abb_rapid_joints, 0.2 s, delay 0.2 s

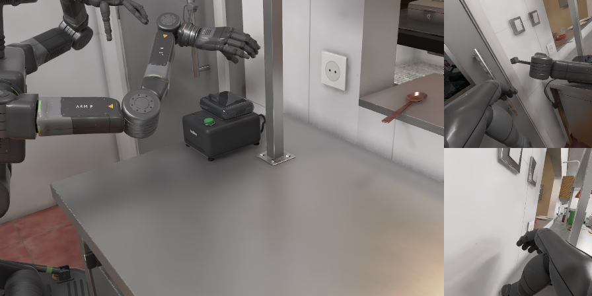R joints 91 7 -54 78 -10 -102 94, 722 -114 1051, 72 -9 -69, 38 -78 49, 78, tips 15 0 124, 21 93 125, 4 93 125, -12 94 122, -28 95 107. L joints 103 47 -39 128 77 -92 62, 436 116 1114, 27 -34 -90, -90 25 -36, 96, tips 15 12 123, 21 -106 124, 4 -106 125, -13 -107 122, -28 -104 102. Torso joints 162. Camera 225 -1452 1448, 27 86 -43, 94 -32 -6
T_ROB_R: MoveAbsJ [90.6,7.4,-54.0,78.0,-9.9,-102.1,94.4], vmax, fine, tool0;
T_ROB_R: g_MoveTo 78.0;
T_ROB_R: Set_thumb [14.9,0.3,124.3];
T_ROB_R: Set_index [21.0,93.4,125.4];
T_ROB_R: Set_middle [4.0,93.2,125.3];
T_ROB_R: Set_ring [-12.5,94.0,121.6];
T_ROB_R: Set_little [-28.0,94.9,107.1];
T_ROB_L: MoveAbsJ [103.2,46.8,-39.0,127.5,77.1,-91.6,62.2], vmax, fine, tool0;
T_ROB_L: g_MoveTo 96.0;
T_ROB_L: Set_thumb [15.1,12.0,123.1];
T_ROB_L: Set_index [21.1,-105.7,124.2];
T_ROB_L: Set_middle [4.0,-106.2,125.3];
T_ROB_L: Set_ring [-12.5,-106.9,121.5];
T_ROB_L: Set_little [-28.1,-104.4,102.2];
Set_torso [161.9];

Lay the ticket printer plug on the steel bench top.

T_ROB_R: MoveAbsJ [84.6,-2.4,-58.1,65.5,-14.3,-106.6,119.1], vmax, fine, tool0;
T_ROB_R: g_MoveTo 78.4;
T_ROB_R: Set_thumb [15.1,-0.1,124.0];
T_ROB_R: Set_middle [4.0,93.4,125.3];
T_ROB_R: Set_ring [-12.6,94.3,121.7];
T_ROB_R: Set_little [-28.0,95.1,107.1];
T_ROB_L: MoveAbsJ [103.3,46.7,-39.0,127.6,77.1,-91.7,62.3], vmax, fine, tool0;
